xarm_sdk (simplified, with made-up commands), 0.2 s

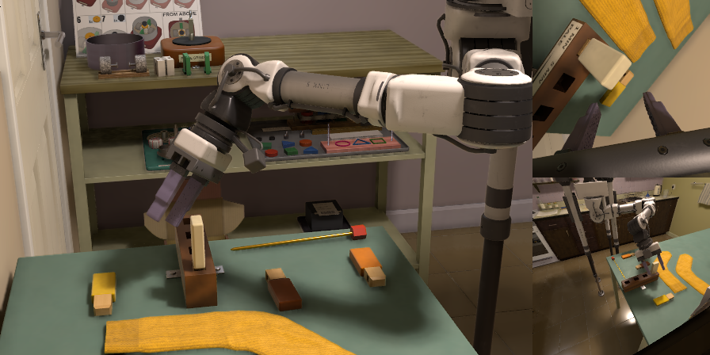R 772 144 966, 57 21 -79, 40 77 49, 59. Base. Camera 808 1263 1445, -15 -92 -36, -99 17 -2
arm.set_servo_cartesian([772.0, 143.6, 966.1, 148.2, 20.8, 140.0])
arm.set_gripper_position(454)
base.move(0.0, 0.0, 0.0)

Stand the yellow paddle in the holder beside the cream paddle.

arm.set_servo_cartesian([793.0, 131.0, 957.7, 148.0, 3.6, 130.9])
base.move(-0.1, 0.1, 0.0)
